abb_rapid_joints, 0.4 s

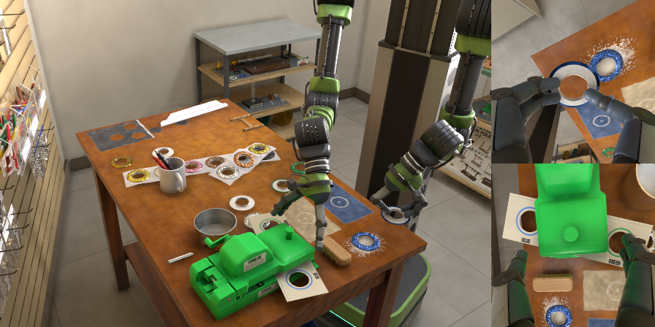R joints -29 25 85 17 -68 123, 648 84 97, 38 -8 -92, -23 -97 -1, 126, tips 0 -79 143, 12 78 145, -12 78 144. L joints 12 -10 130 33 -95 132, 411 231 79, 0 1 -100, 69 -72 -1, 31, tips 0 24 128, 12 -25 131, -12 -24 130. Torso joints 599. Base. Camera 1387 571 827, -63 -57 -53, -67 74 1
T_ROB_R: MoveAbsJ [-28.8,25.3,85.0,17.4,-67.9,123.5], vmax, fine, tool0;
T_ROB_R: g_MoveTo 126.1;
T_ROB_R: Set_thumb [0.0,-79.1,143.3];
T_ROB_R: Set_index [11.5,78.0,144.5];
T_ROB_R: Set_middle [-11.5,78.2,144.4];
T_ROB_L: MoveAbsJ [11.8,-10.3,130.3,32.7,-95.0,132.3], vmax, fine, tool0;
T_ROB_L: g_MoveTo 30.8;
T_ROB_L: Set_thumb [0.0,23.6,128.2];
T_ROB_L: Set_index [11.5,-24.8,131.4];
T_ROB_L: Set_middle [-11.5,-23.7,130.2];
Set_torso [599.4];
Set_base [0.0,0.0,0.0];

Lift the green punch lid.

T_ROB_R: MoveAbsJ [-33.4,18.3,90.3,6.3,-55.2,121.0], vmax, fine, tool0;
T_ROB_R: Set_thumb [0.0,-79.8,143.5];
T_ROB_R: Set_index [11.5,77.7,144.9];
T_ROB_R: Set_middle [-11.5,78.2,144.8];
T_ROB_L: MoveAbsJ [11.8,-10.3,130.2,32.7,-94.9,132.2], vmax, fine, tool0;
T_ROB_L: g_MoveTo 16.2;
T_ROB_L: Set_thumb [0.0,19.6,126.3];
T_ROB_L: Set_index [11.5,-22.5,130.8];
T_ROB_L: Set_middle [-11.5,-20.9,129.4];
Set_base [-0.1,-0.1,0.0];
